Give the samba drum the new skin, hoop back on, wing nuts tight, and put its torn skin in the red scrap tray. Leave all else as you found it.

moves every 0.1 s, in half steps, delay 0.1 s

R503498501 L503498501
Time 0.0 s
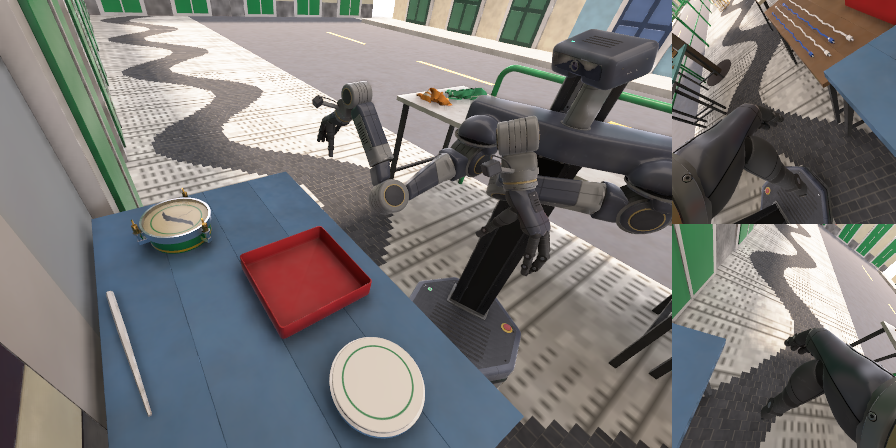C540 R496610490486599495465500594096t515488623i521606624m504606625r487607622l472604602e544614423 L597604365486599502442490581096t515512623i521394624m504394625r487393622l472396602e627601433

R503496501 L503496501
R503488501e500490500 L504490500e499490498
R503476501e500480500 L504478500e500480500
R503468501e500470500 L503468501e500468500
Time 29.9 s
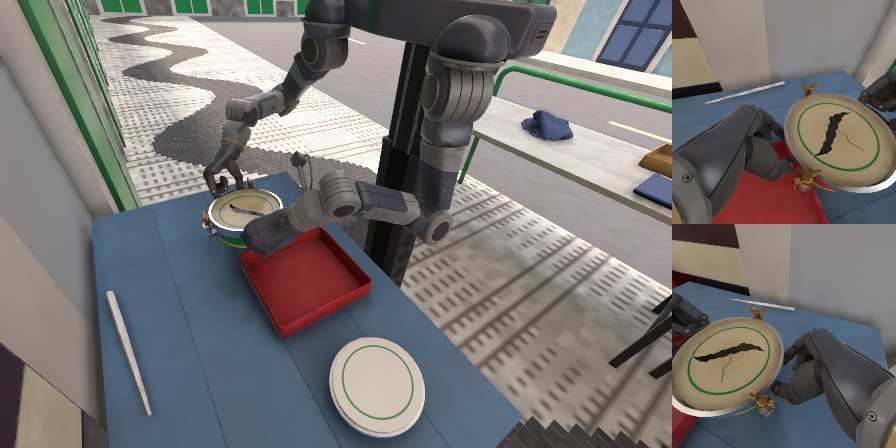C540 R439612406536582456423500436016t513525624i515568625m506544572r490541565l478540559e456584522 L464612372467581548582500557016t513475624i515432625m506456573r490460565l479461558e564610393

B494492498
B494493498
B494494497
B495494497
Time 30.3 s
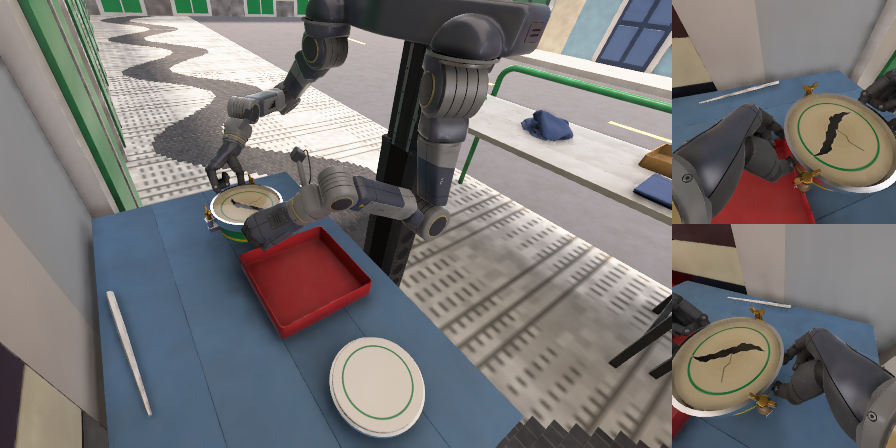C540 R438612411536582456422500437016t513525624i515568625m506544572r490541565l478540559e457584527 L463612377467581548583500556016t513475624i515432625m506456573r490460565l479461558e563610397

B496495498
B496496499
B497497499
hold
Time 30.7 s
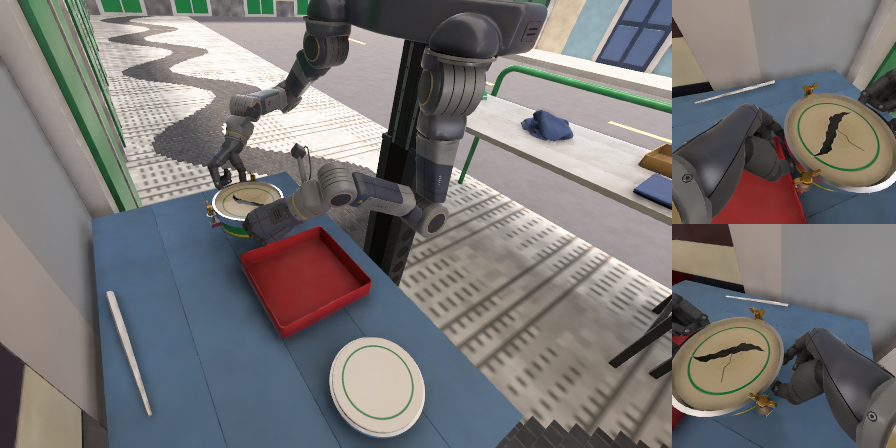C540 R438612415536582456422500438016t513525624i515568625m506544572r490541565l478540559e457584530 L463612381468581549583500556016t513475624i515432625m506456573r490460565l479461558e563610400

hold
B499499500
B498498499
B497497499
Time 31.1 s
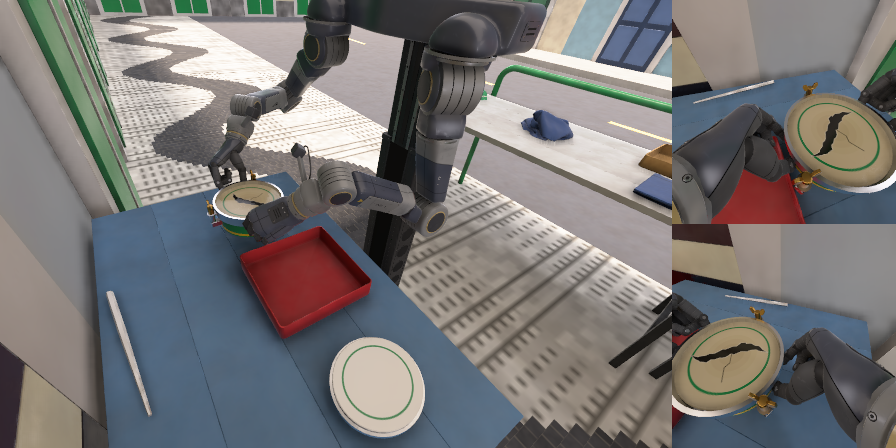C540 R438612416536582456422500438016t513525624i515568625m506544572r490541565l478540559e457584531 L463612382468581549583500556016t513475624i515432625m506456573r490460565l479461558e563610401

B497496498
B496494498
B495494498
B494493498
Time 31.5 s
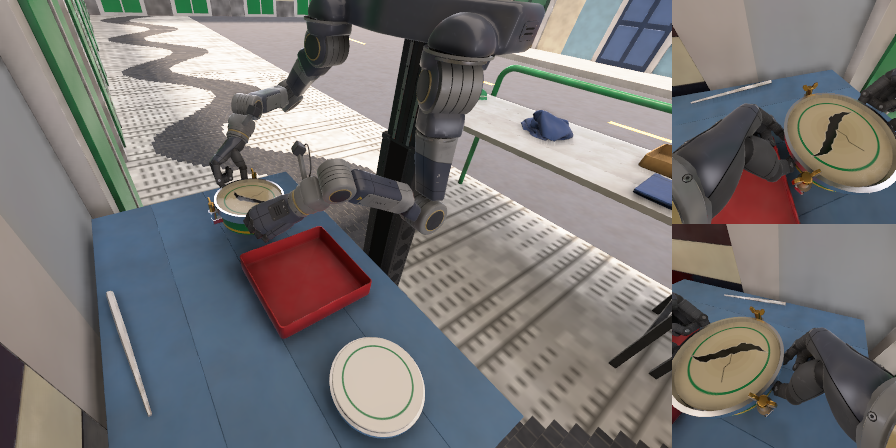C540 R438612419535582456422500438016t513525624i515568625m506544572r490541565l478540559e458584534 L463612384468581549583500555016t513475624i515432625m506456573r490460565l479461558e563610403

B494493497
B493492497
B493492497
B494492498
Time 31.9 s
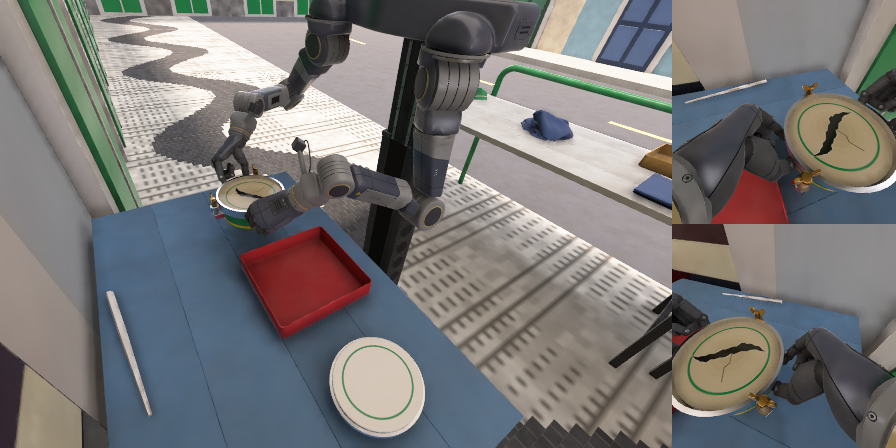C540 R438612424535582455421500439016t513525624i515568625m506544572r490541565l478540559e459584539 L462612389468581549584500554016t513475624i515432625m506456573r490460565l479461558e563610407

B494493498
B494493497
B495494497
B496495498
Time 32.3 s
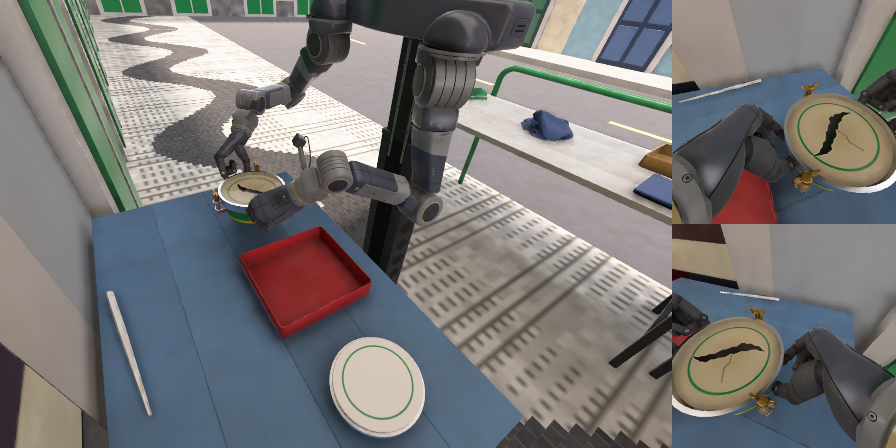C540 R438612429535582455421500439016t513525624i515568625m506544572r490541565l478540559e460584544 L462612394469581549584500554016t513475624i515432625m506456573r490460565l479461558e562610411

B496496499
B497497499
B498498499
hold
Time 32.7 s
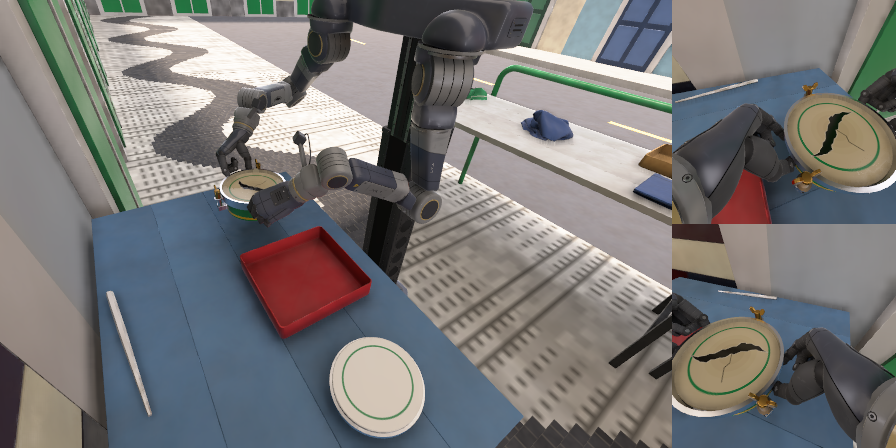C540 R438612432534582455420500440016t513525624i515568625m506544572r490541565l478540559e460584547 L462612397469581550585500553016t513475624i515432625m506456573r490460565l479461558e562610414

B499499500
B499498500
B498497499
B497496498
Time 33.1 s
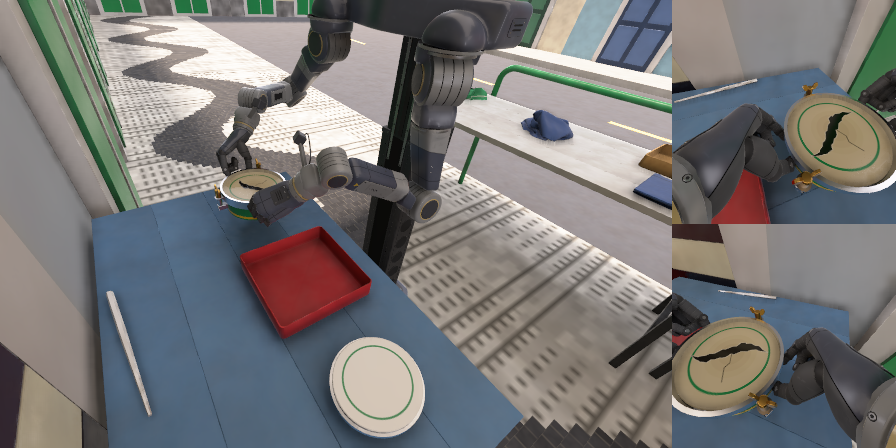C540 R438612432534582455420500440016t513525624i515568625m506544572r490541565l478540559e460584548 L462612398469581550585500553016t513475624i515432625m506456573r490460565l479461558e562610414

B496495498
B495494498
B494493498
B494493497
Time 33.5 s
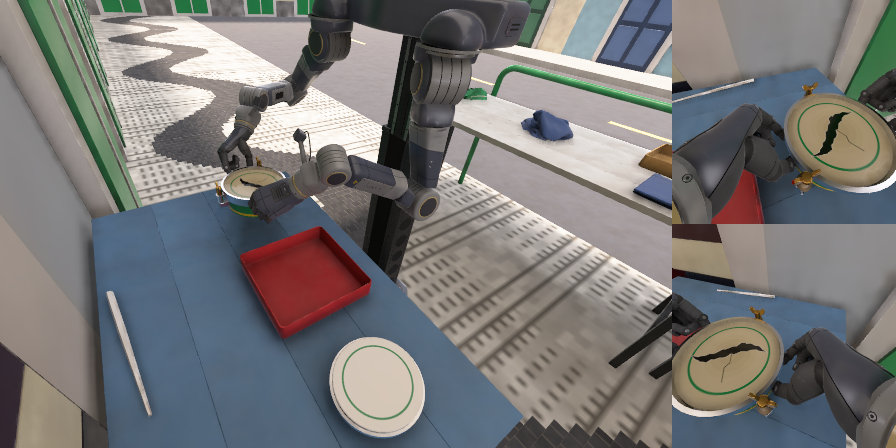C540 R438612436534582455420500440016t513525624i515568625m506544572r490541565l478540559e461584551 L462612401469581550585500553016t513475624i515432625m506456573r490460565l479461558e562610417

B494493497
B493493497
B493492498
B494492498
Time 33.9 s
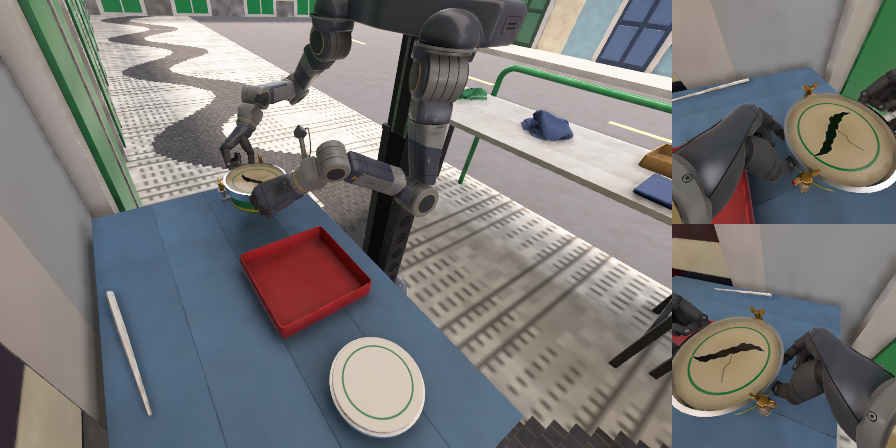C540 R438612441534582454419500441016t513525624i515568625m506544572r490541565l478540559e462584556 L461612406470581550585500552016t513475624i515432625m506456573r490460565l479461558e562610421

B495493497
B495494497
B495495498
B496495499
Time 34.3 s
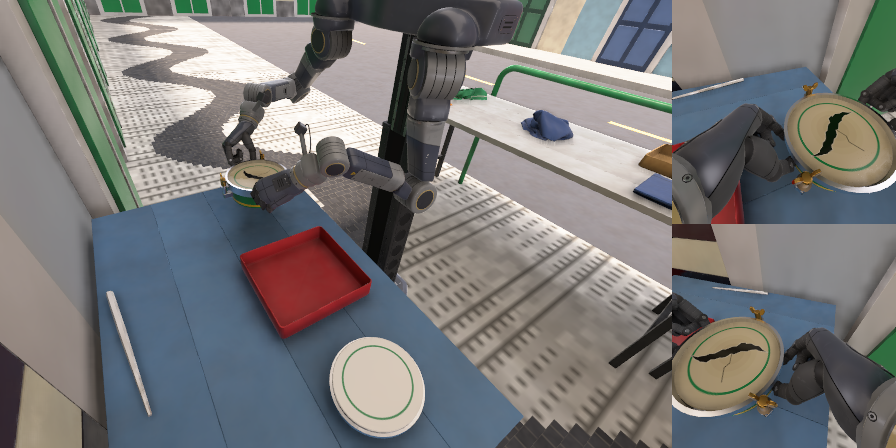C540 R438612446533582454419500442016t513525624i515568625m506544572r490541565l478540559e463584560 L461612411470581550586500551016t513475624i515432625m506456573r490460565l479461558e562610425

B497496499
hold
B499499499
hold
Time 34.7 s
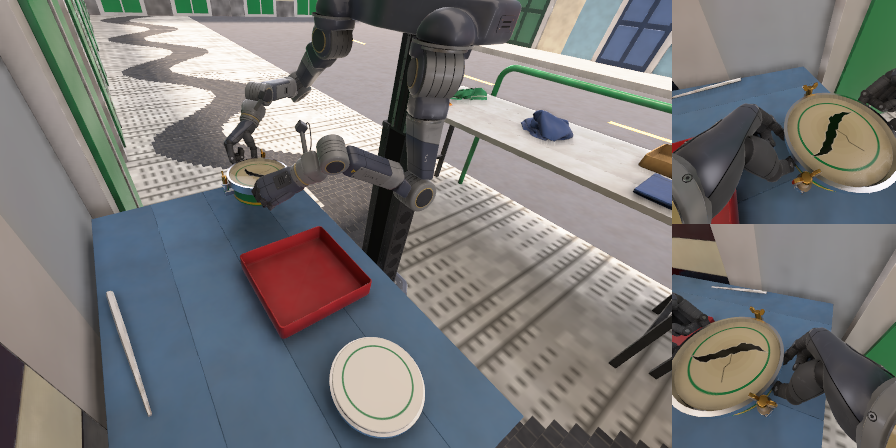C540 R438612449533582454419500442016t513525624i515568625m506544572r490541565l478540559e463584563 L461612413470581550586500551016t513475624i515432625m506456573r490460565l479461558e562610427

B498498499
B496496499
B495494498
B494493497
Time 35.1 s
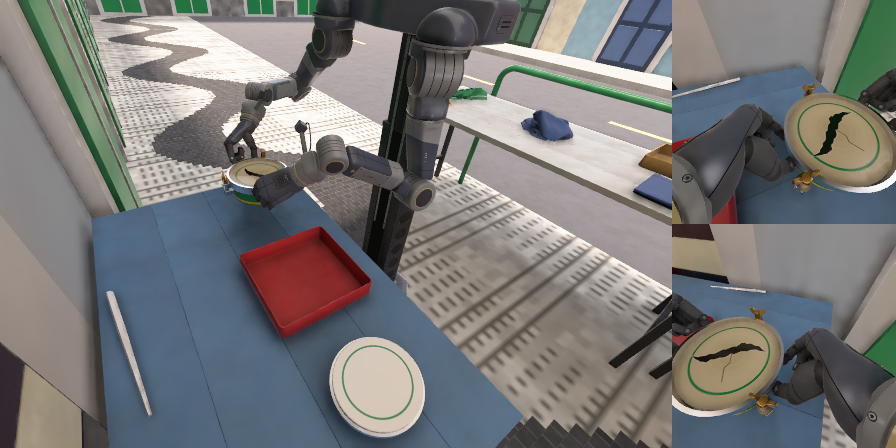C540 R438612449533582454419500442016t513525624i515568625m506544572r490541565l478540559e463584564 L461613414471581551586499551016t513475624i515432625m506456573r490460565l479461558e562610428

B494493497
B495494498
B496495499
hold
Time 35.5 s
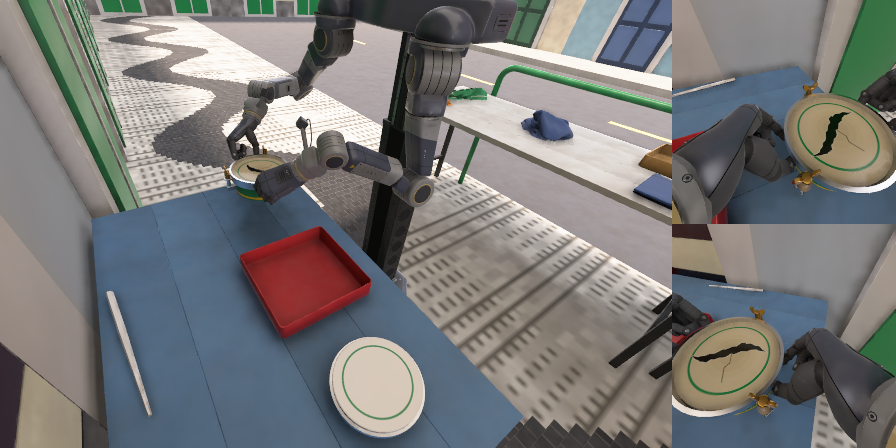C540 R438612455533582453418500443016t513525624i515568625m506544572r490541565l478540559e464584569 L461612419471581551586500550016t513475624i515432625m506456573r490460565l479461558e562610432

hold
hold
L504500498
R503502501 L504504500
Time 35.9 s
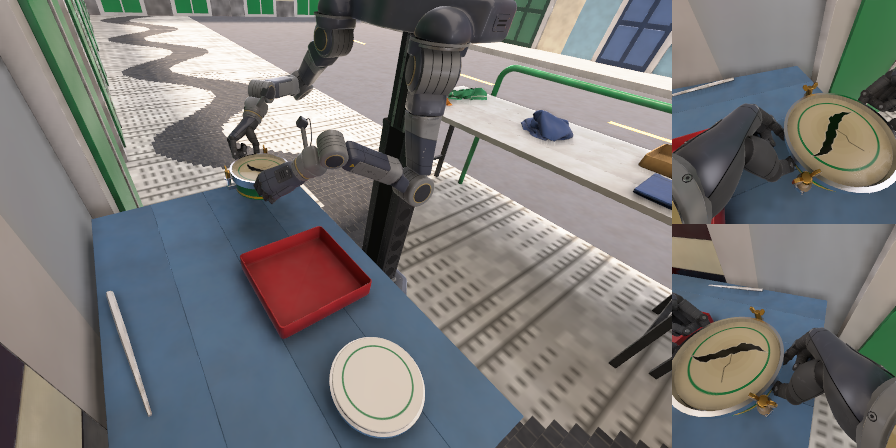C540 R438612456533582454418500443016t513525624i515568625m506544572r490541565l478540559e465584569 L461612420471581551587500550016t513475624i515432625m506456573r490460565l479461558e562610433

R507518506 L507518506
R508536507 L508534507
R508540507 L508538507
R507534506 L508534507
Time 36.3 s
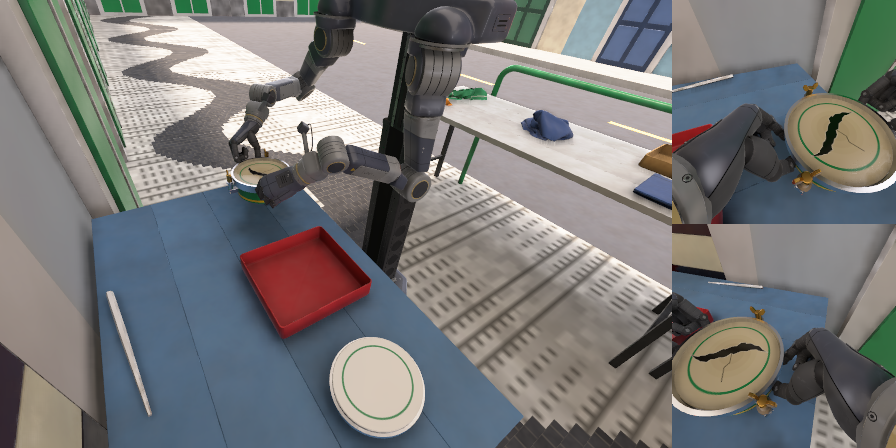C540 R439617456533582454418500443016t513525624i515568625m506544572r490541565l478540559e467585570 L461617420471581551587500550016t514475624i515432625m506456573r490460565l479461558e561610441

R505518502 L506520504
R504504500
hold
hold
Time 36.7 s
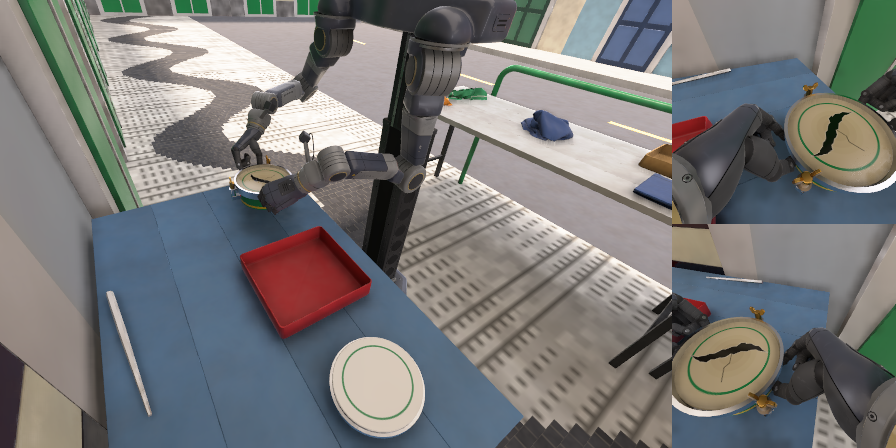C540 R440622457533582453418500443016t513525624i515568625m506544572r490541565l478540559e469586571 L462622421471581551587500550016t514475624i515432625m506456573r490460565l479461558e559609449

R499514498 L498516501
R496532497 L495532498
R496532497 L496532497
R499524498 L500524500
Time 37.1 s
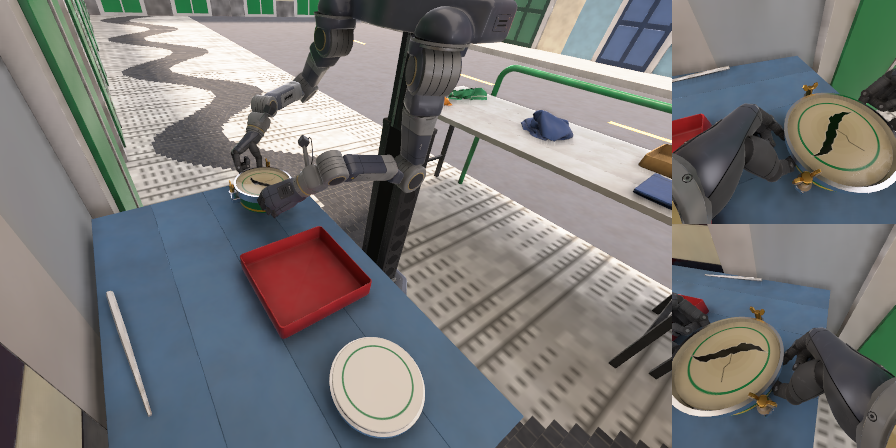C540 R439625457533582454418500443016t513525624i515568625m506544572r490541565l478540559e469587570 L461626421471581551587500550016t513475624i515432625m506456573r490460565l479461558e559609450

R502518499 L503518501
R503514501 L504514500
R495504509500498500500 L508506489500502500500
R488498517500496500500 L510498480500506500500
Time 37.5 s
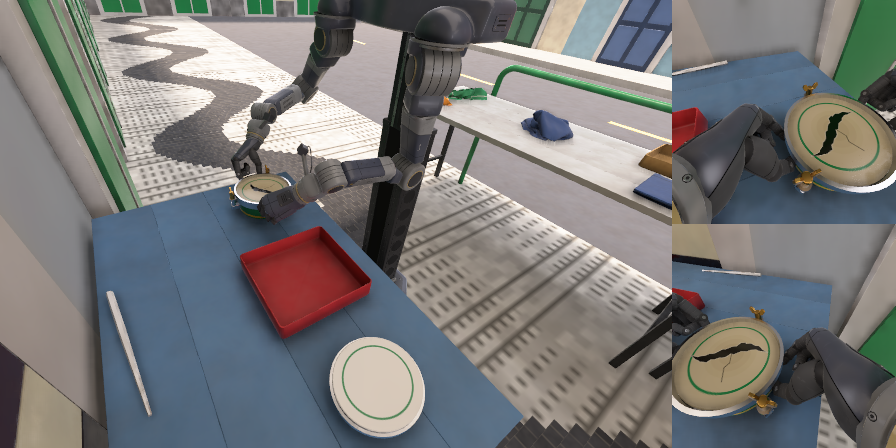C540 R438630456533582454418500442016t513525624i515568625m506544572r490541565l478540559e470587570 L461630420471581551587499550016t514475624i515432625m506456573r490460565l479461558e559608452

R489498514t501501500m500500501 L509498482r500500499
Ri500501500m500500502r500500501l501499501
Lt500500501m500500502r500500501l500500501
Lt500501500m500500501
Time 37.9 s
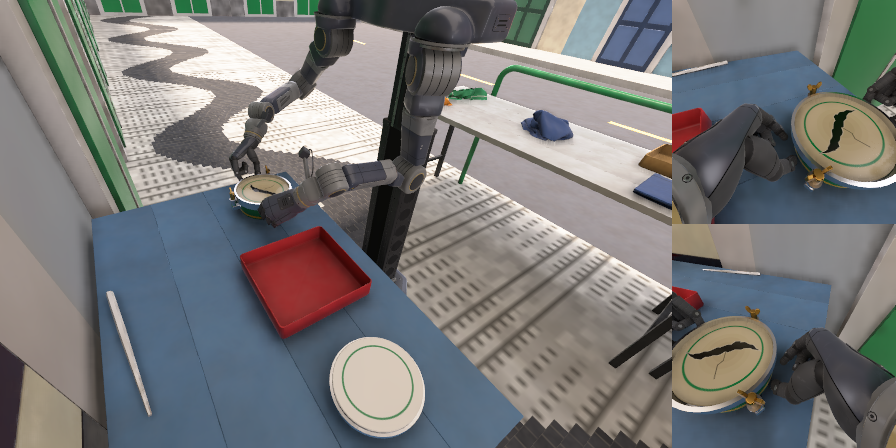C540 R436630459534582454419500441015t515526624i515568625m506544574r490541565l479539559e467584572 L462630418472581552588499548016t515474624i516432625m506456573r490460564l479461558e559609449

hold
Lt499500500
R503500501 Lm500500501
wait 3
R503476501 L504472500
R503452501 L504444498
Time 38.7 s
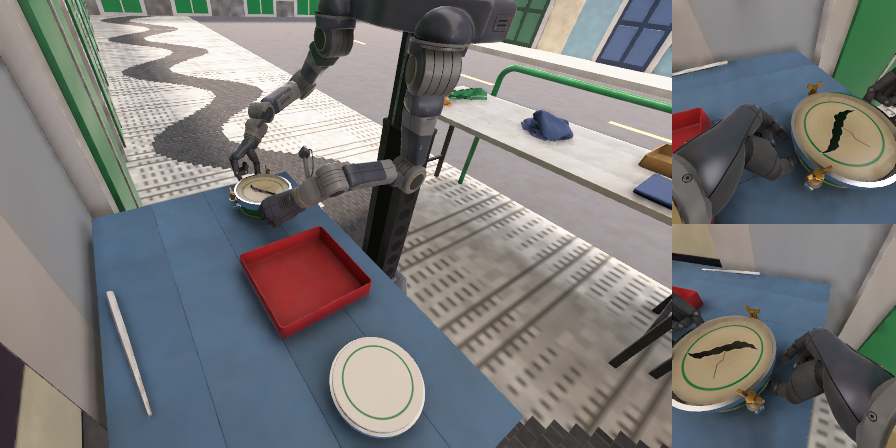C540 R436630459534582454419500441015t515526624i515568625m506544574r490541566l479539560e468584572 L462630418473581552588499548016t514475624i516432625m506456575r490460566l479461559e559609449

R503436501e481480507 L502424499
R504426498501498502500t500496500i500504500 L500418500498502501500t500496500i499502500
R510424498501496502500t500494500i500506500 L486422504489506496500i499503500
R518432496503492501500 L466432512481510491500t501496500i500503500
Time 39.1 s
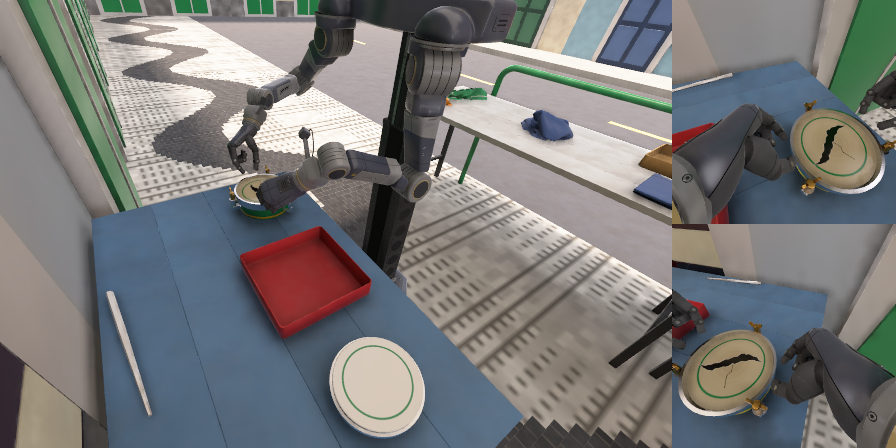C540 R436617459533583454419500441016t515525624i515569625m506544574r490541566l479539560e464580573 L462616418473582551588500547015t514474624i515432625m506456575r490460566l479461559e561610435

R532456492507480506500 L440452519471518489500t500497500i500504500
R543480489510466511500 L421470524461522487500t501500500i500501500m500500499
R544494490510462511500 L410476529454526486500t500501500
R539498495509468509500 L407478533450528484500t500499500i500501500
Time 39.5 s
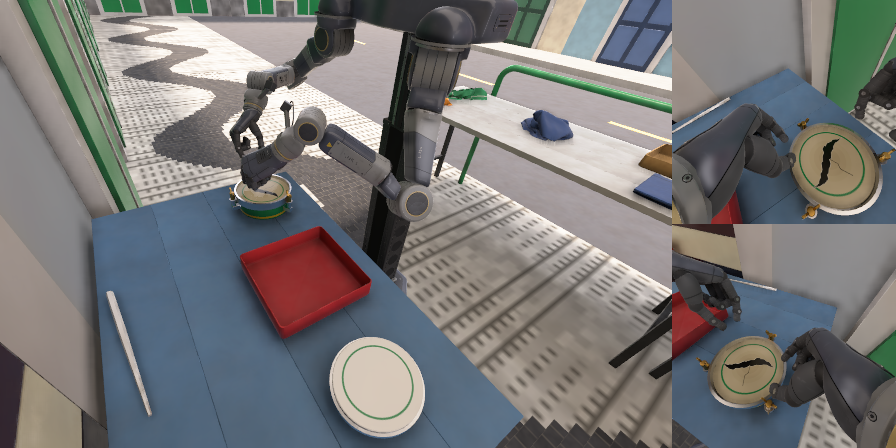C540 R443607458536586464429500429024t515520624i515574625m506544574r490541566l479539560e456574572 L451605421486593534593501536009t515470624i515436625m506456574r490460566l479461559e549599399

R528498498504480505500 L418478532456524486500t500499500i500501500
R513498500501492502500 L435482526464518490500t500500501i500500501m500500501
L463488515479512497500t500499500i500501500m500501500
L489494505491506500500m500500501
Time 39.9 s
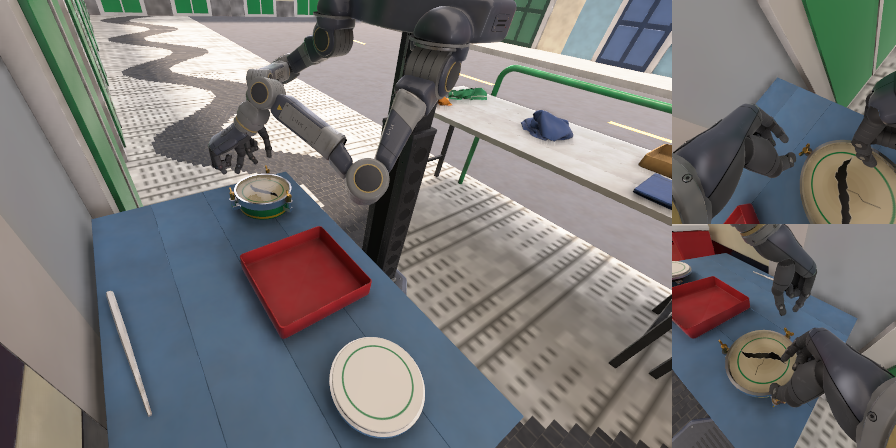C540 R448607457537589473442500419024t515520624i515574625m506544574r490541566l479539560e451571570 L433602426500600504598499518009t515470624i515436625m507456574r490460566l479461559e520582391

hold
hold
L504500498
R502500499
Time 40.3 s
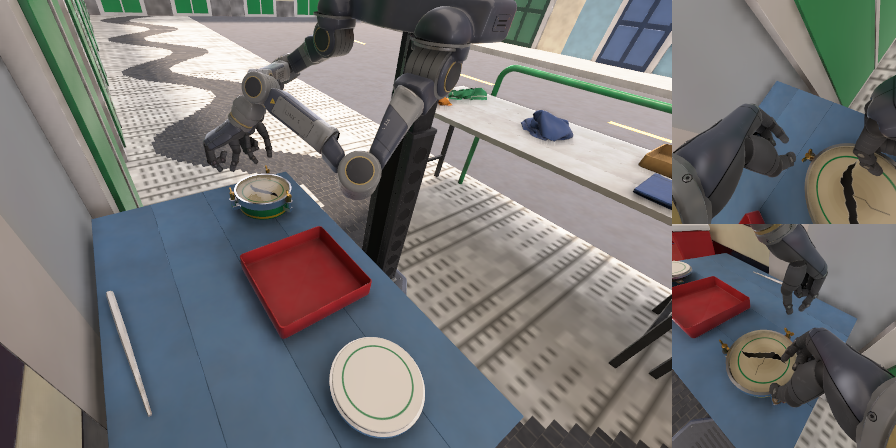C540 R448607457537589473442500419024t515520624i515574625m506544574r490541566l479539560e451571571 L431601426501600500599500516007t515469624i515437625m507456575r490460566l479461559e518580391

R505504497 L503500501500506500500
R511520490 L503504501500524500500
R514536482 L504508498500546500500
R517542479e502524481 L504512498500566500500
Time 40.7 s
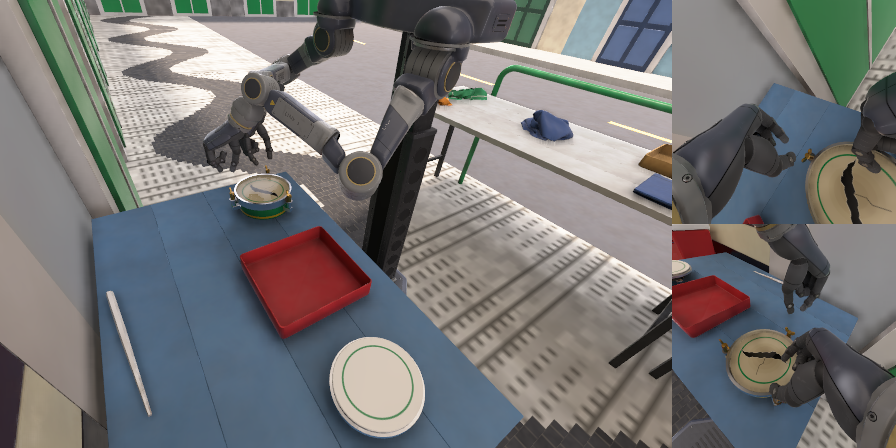C540 R449609456537589473442500419024t515520624i515574625m506544574r490541566l479539560e452572570 L431601427501600499600499508007t515469624i515437625m507456575r490460566l479461559e519580390

R517542481e504524480 L504516500501578502500
R516540482e507526481 L504518500503588501500
R514536487e506522484 L504516500500594500500
R510526493 L503516501500594500500
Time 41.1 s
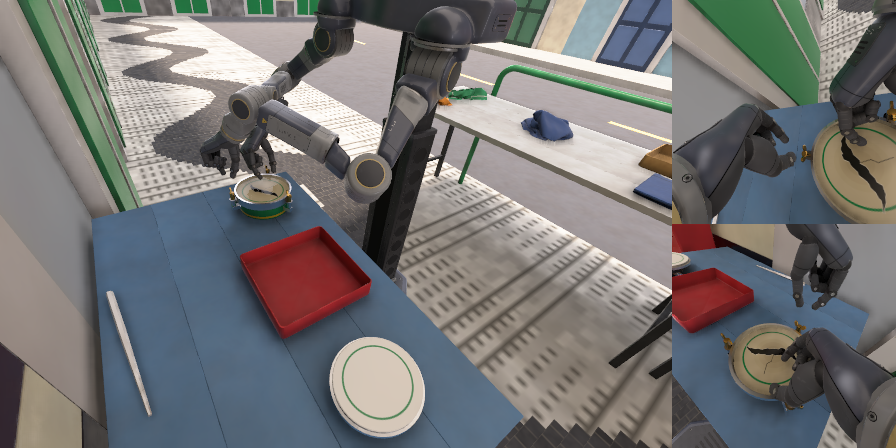C540 R452619452537589473442500419024t515520624i515574625m506544574r490541566l479539560e453578566 L431605427501600500588499453007t515469624i515437625m507456575r490460566l479461559e522578386

R504520498 L504518503501594502500
R502516499 L504516503501596502500
R503518501t499500500 L504516503501594502500
L501516502500588500500
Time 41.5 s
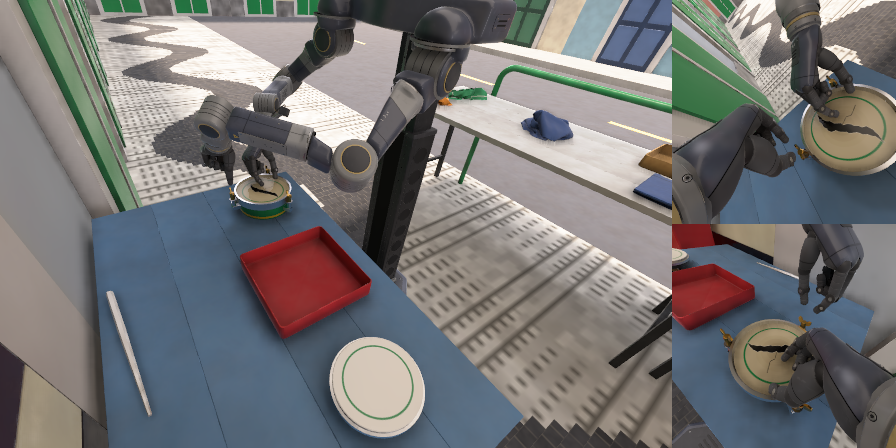C540 R453623451537589473441500419025t516519624i516574625m506544574r490541566l479539560e454580565 L432609427500600499535499406007t515469624i515437625m507456575r490460566l479461559e512571389

Rt498500500i499500500 L502516499500580500500
Rt497500500 L501512497502564499500
L503508496500544500500
L504502498501522502500
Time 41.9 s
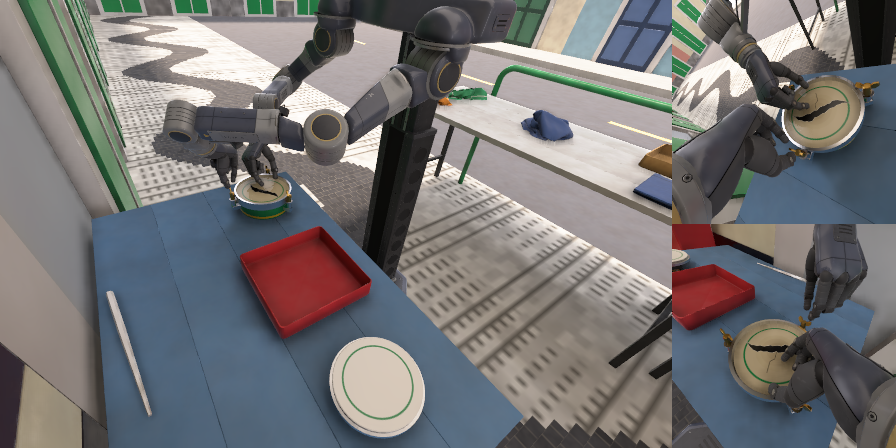C540 R453623451537589472442499419025t517519624i516574625m506544574r490541566l479539560e454580565 L432613427500600500477500403007t515469624i515437625m507456575r490460566l479461559e497562400

Rt496501501
Rt497501501i499498500
Rt498506500i500494499m500500498r500500499l500501499 L501500497
Rt499508499i501491499m500500497r500500497l500500497
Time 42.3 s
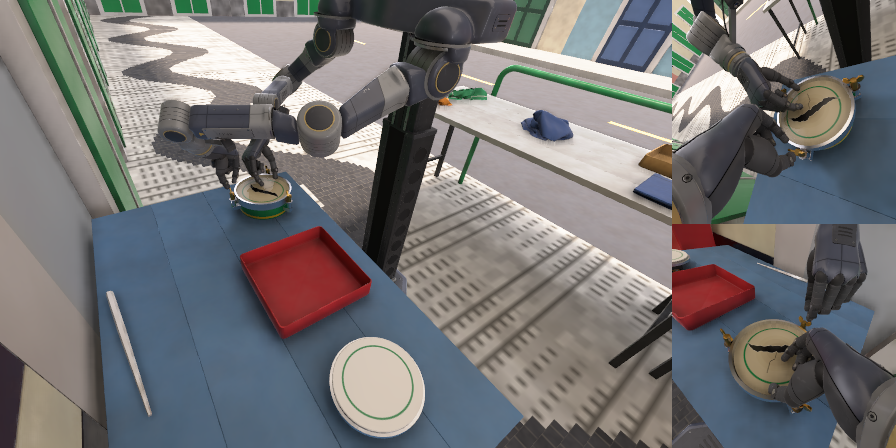C540 R453623451537589473442500419025t517519624i515574625m506544574r490541566l479539560e454580565 L432613427499600501468501405007t515469624i515437625m507456575r490460566l479461559e495560402

Rt499506499i501495499m500500497
Rt498504499i499500500m500500497r500500497l500500497 L504508498498496501500
Rt497501500i499503501m500500497r500500497 L505530497498480501500
Rt497499500l500501499 L507544497499460498500e537538471
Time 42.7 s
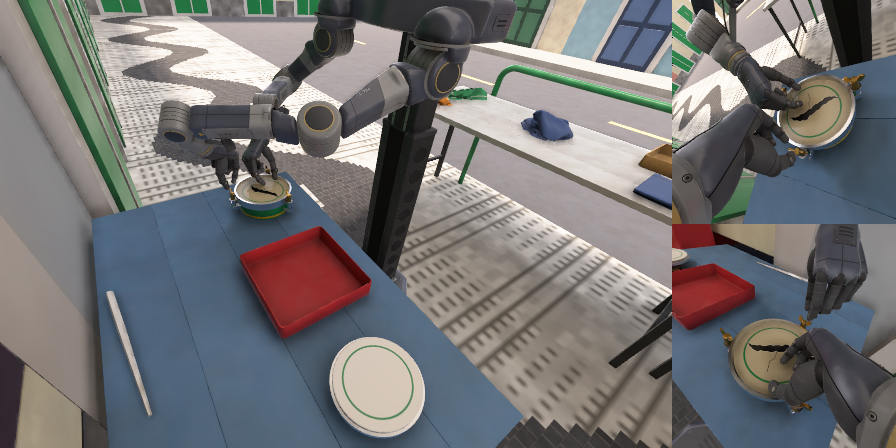C540 R453623451537589473442500419018t519523624i516568624m506544571r490540563l479539557e454580565 L432614427499600500469500405007t515469624i515437625m507456575r490460566l479461559e495561402

Ri499504501m500500499r500501500 L505530496500430500500e565552450
Rt497498501i499505501m500500501r500500502l500500501 L504510498500406500500
Rm500500502 L504498500501396502500
Rm500500503l500500502 L503498501501394502500t502499500i500501500m500500499
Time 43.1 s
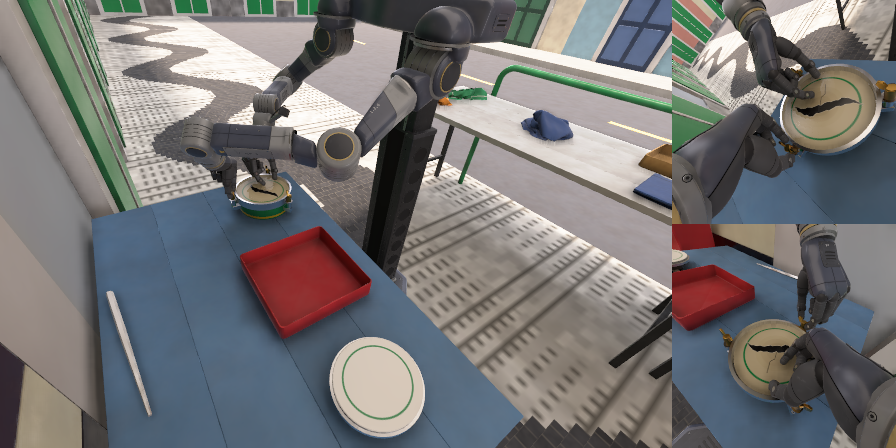C540 R453623450537589472441499419018t518523624i516567624m506544569r491541562l479540556e454580565 L432620427500600499518499402008t513469624i515437625m507456575r490460566l479461559e509572392

Rr499500501 L503498501501396502500
Ri499505501 L503498501501400502500m500500498r500500499l500500499e556538498
Rt497497500r500500501 L503498501500400500500t502499500
Rm500500501r500500501 L503498501500400500500
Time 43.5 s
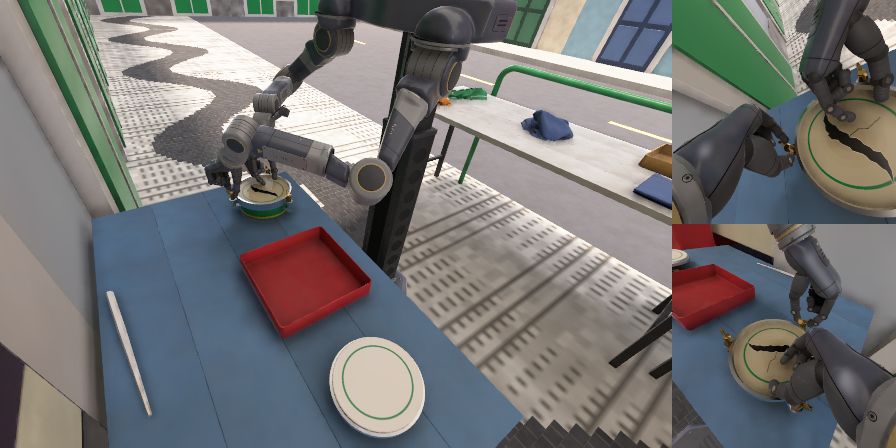C540 R453623451537589472442499419017t518524624i516568624m507544572r490541563l478540558e454580565 L432620427500600499576499435007t513469624i515437625m507456574r490460566l479461559e525583389

L500500500500400500500
L500500500498398501500t502499500
L502498499498396501500
L502498499498392501500i500502500e443502549
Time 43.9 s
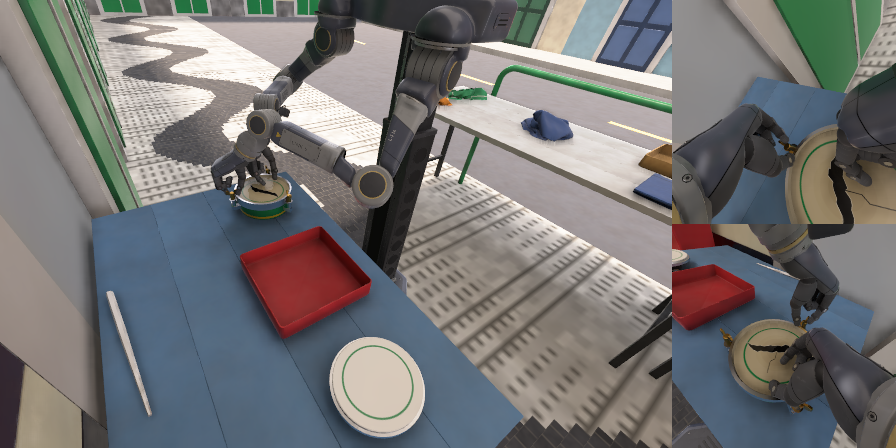C540 R453623451537589472441499419017t518523624i516568624m507544572r490540564l478540558e454580565 L432620427501600500599499514007t513469624i515437625m507456573r490460565l479461558e526590396

L501500497497390499500
Rr500500501 L501500497497390499500
L501498497497390499500e423468567
L504498498499392498500t501498500
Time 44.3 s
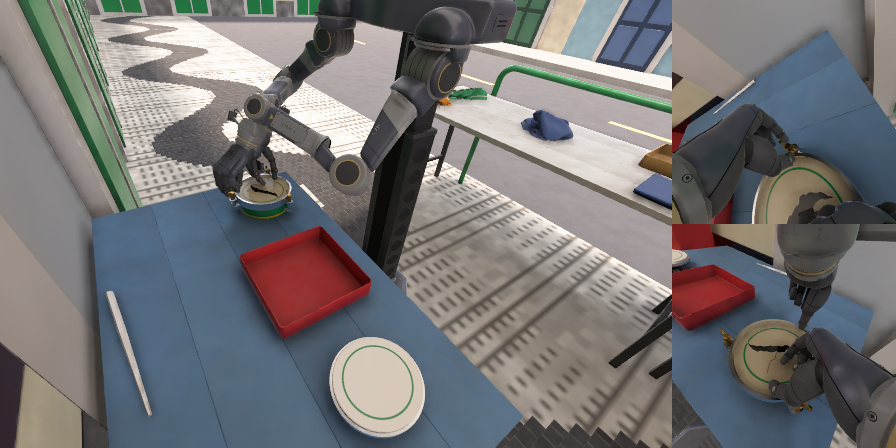C540 R453623451537589472441499419018t518523624i516568624m507544572r490540564l478540558e454580565 L432620427500600501558499582006t514468624i515438626m507456573r490460565l479461558e513589409

L504486500500430500500
L504470500498490501500
L503468496500546500500
L503484496500586500500t500501500i500501499e547520440
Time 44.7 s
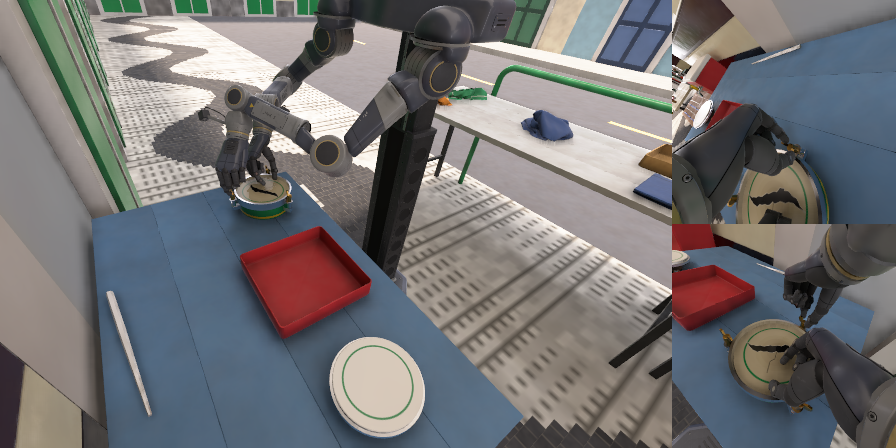C540 R453623451537588472442499419018t518523624i516567624m507544572r490540565l478540558e454580565 L432617427500600500514500599005t515467624i515438626m507456573r490460565l479461558e503583417

L502498499500604500500t500502500i500499500m500500502r500500501l500500501e564524430
L502502499500610500500
L502500499500610500500
L503498501503610501500e562506444
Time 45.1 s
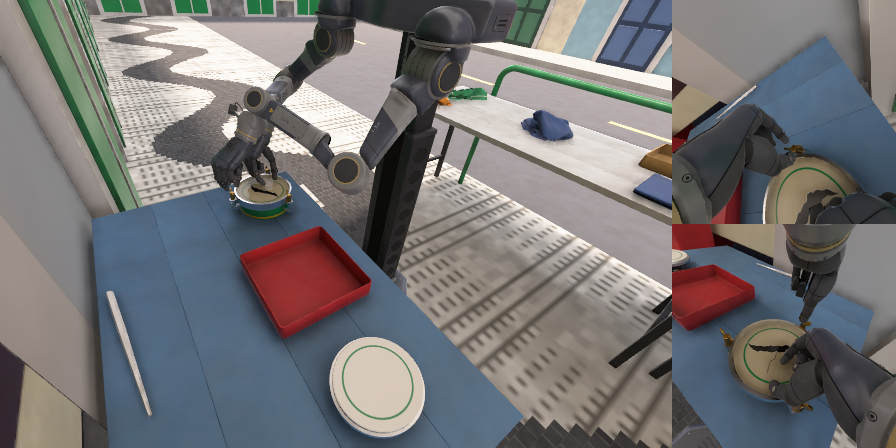C540 R453623450537589472441499419018t518523623i516568624m507544572r490540565l478540558e454580565 L432615427501600499576500565006t515468624i516438625m507456574r490460565l479461559e515588404

L503498501503608501500
L501498497503606501500
L499498498503602501500
L499500498503600501500
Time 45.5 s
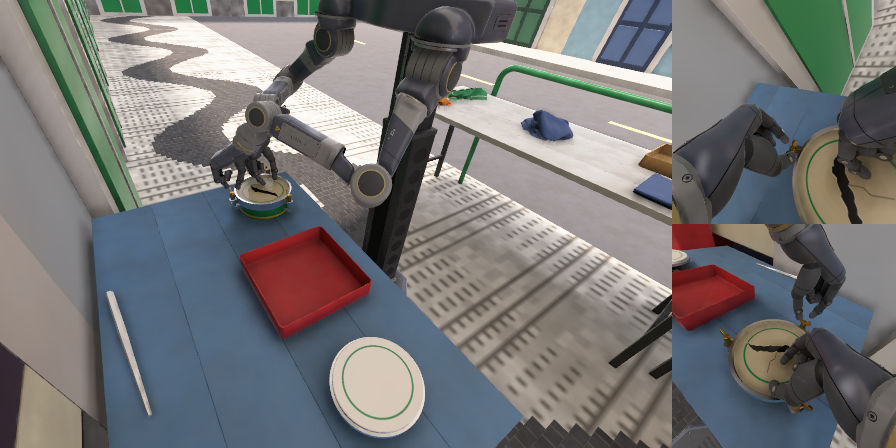C540 R453623450537589472441499419018t518523623i516568624m507544572r490540565l478540558e454580565 L433615427501600499599499489006t515468624i516438626m507456574r490460566l479461559e526587393

L499500498503600501500
L499498498503602501500
L500498500501604502500
L500498500501606502500
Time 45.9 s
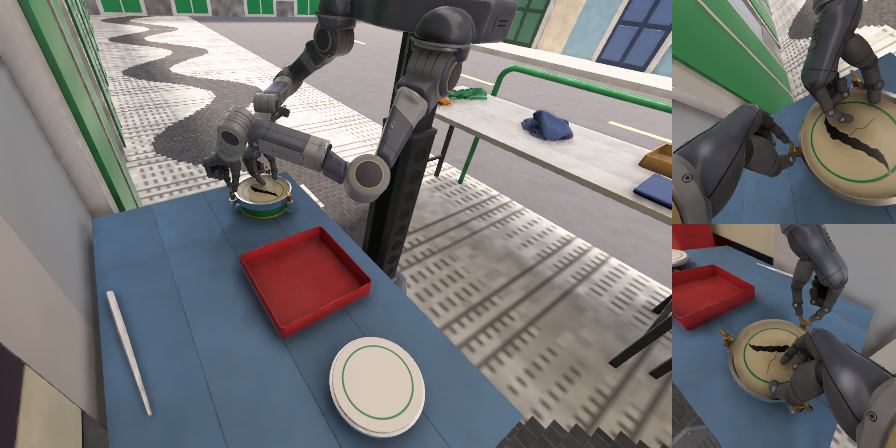C540 R453623450537589472441499419018t518523623i516568624m507544572r490540565l478540558e454580565 L432615427501600499564499423006t515468624i516438626m507456574r490460566l479461559e520579388

L500498500500608500500
L502498499500604500500
L502500499502590499500
L502514499503544501500e458464537
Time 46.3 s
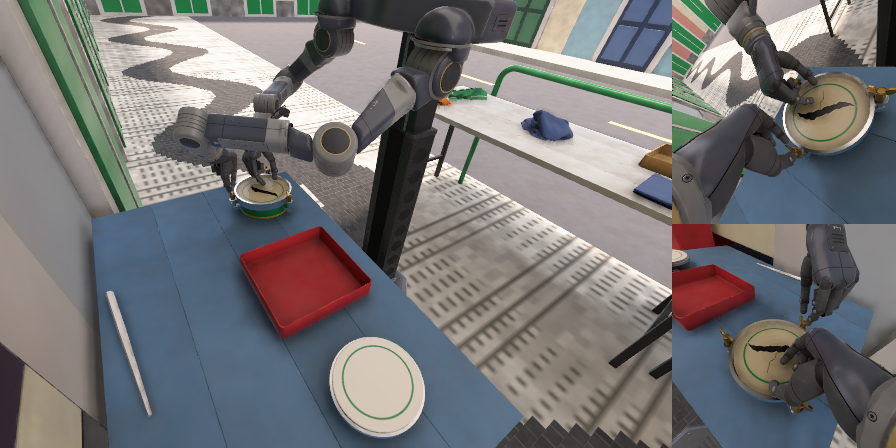C540 R453623450537589472441499419018t518523623i516567624m507544572r490540565l478540558e454580565 L432615427500600499490499401006t515468624i516438626m507456574r490460566l479461559e501566397

L502530499500490500500
L504528494498442501500
L504514494498414501500
L505502496500400500500
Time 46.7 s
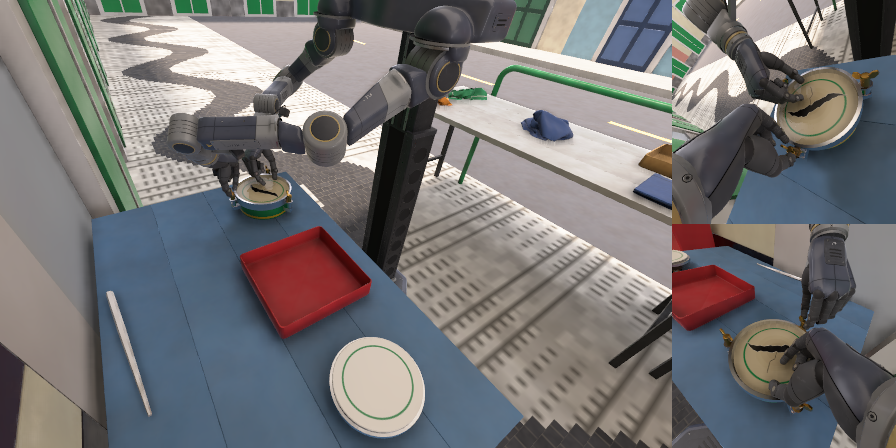C540 R453623451537589472441499419018t518523623i516568624m507544572r490540565l478540558e454580565 L432619427500600499489499401007t514469624i516438626m507456574r490460566l479461559e501566397

L504500500500392500500e592562461
L503500501501392502500
L504498503501396502500t503500501e570562507
L503498501501398502500
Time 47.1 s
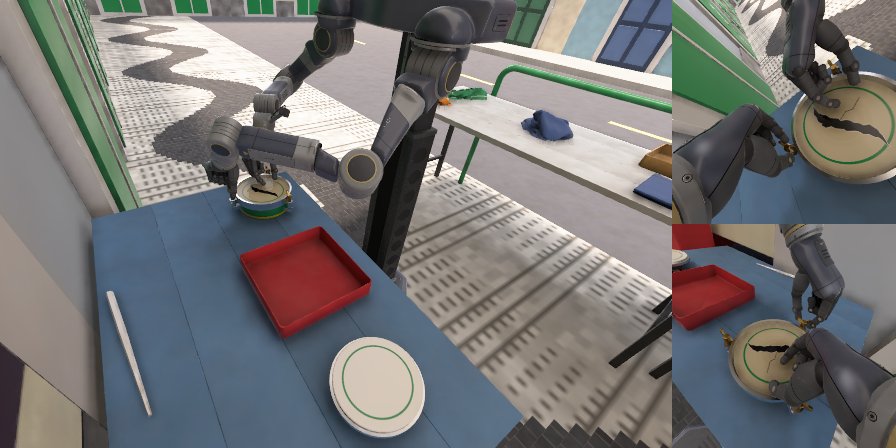C540 R453623450537589472441499419018t518523623i516568624m507544572r490540565l478540558e454580565 L432620427501600499561499421007t513469624i515437626m507456575r490460566l479461559e520579389

L500498500501398502500t504500500
L501498502499398503500t504499500
L500498500498396501500
L500498500500394500500
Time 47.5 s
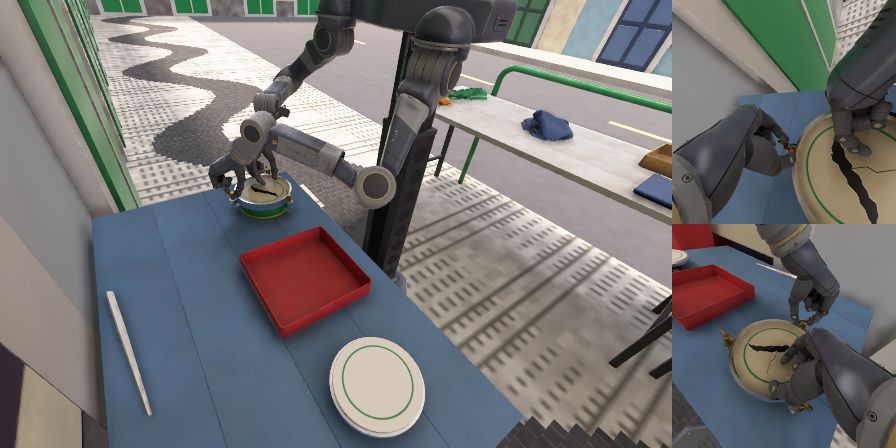C540 R453623450537589472441499419018t518523623i516568624m507544572r490540565l478540558e454580565 L433620427501600500599499485008t515470625i516437626m507456575r490460566l479461559e528590395

L499498498499392503500t502498499
L499498498499390503500
L501498497498388501500i499501499e426480555
L501498497497388499500
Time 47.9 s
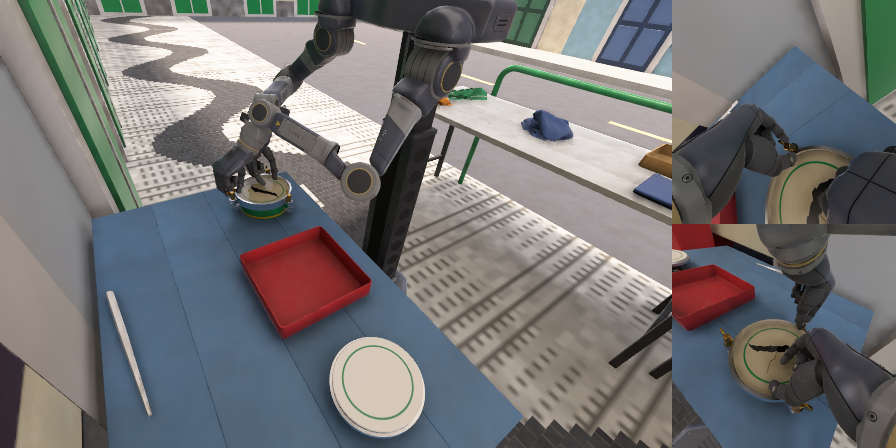C540 R453623450537589472441499419018t518523623i516568624m507544572r490540565l478540558e454580565 L432620427501600501579499561008t516470625i516437626m507456575r490460566l479461559e519592406

L501496497498390501500t500498499i499501499
L502496499498404501500
L504498500498446501500t499497500
L504498500500484500500
